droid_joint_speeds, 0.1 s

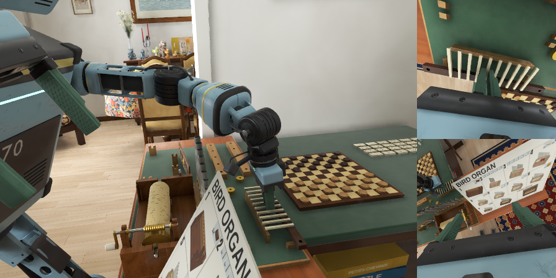R joints 130 74 -65 134 -83 95 -118, 402 -294 365, 49 11 -87, 3 -99 -11, 110. L joints 110 5 -101 51 -94 73 -120, 651 62 58, 13 3 -99, -21 98 0, 5. Torso joints 414. Base. Camera 561 -511 453, -8 93 -36, 100 7 -5

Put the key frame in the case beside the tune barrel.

[0.00, 0.00, 0.00, 0.00, 0.00, 0.00, 0.00, 0.00, 0.36, 0.20, 0.10, 0.51, 0.12, 0.31, 0.24, 1.00, 0.000, 0.000, 0.000, 0.00]
